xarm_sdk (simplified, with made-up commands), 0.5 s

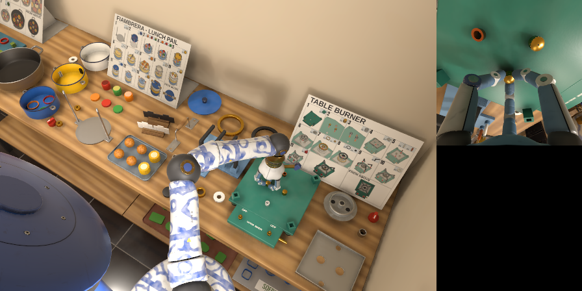R 581 6 918, 0 1 -100, -100 -3 0, 14, tips 0 -16 146, 14 7 145, -12 8 145. Base. Camera -85 -157 2079, 50 29 -81, 50 -86 1
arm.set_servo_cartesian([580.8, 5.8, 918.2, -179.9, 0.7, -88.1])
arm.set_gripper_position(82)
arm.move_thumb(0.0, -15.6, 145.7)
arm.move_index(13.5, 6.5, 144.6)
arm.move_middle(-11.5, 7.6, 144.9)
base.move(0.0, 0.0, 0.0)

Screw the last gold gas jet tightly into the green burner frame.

arm.set_servo_cartesian([580.1, 7.3, 917.3, -180.1, 0.9, -87.7])
arm.set_gripper_position(126)
arm.move_thumb(0.0, -19.3, 145.2)
arm.move_index(17.0, 8.4, 144.5)
arm.move_middle(-14.3, 8.8, 144.3)
base.move(0.0, 0.1, 0.0)
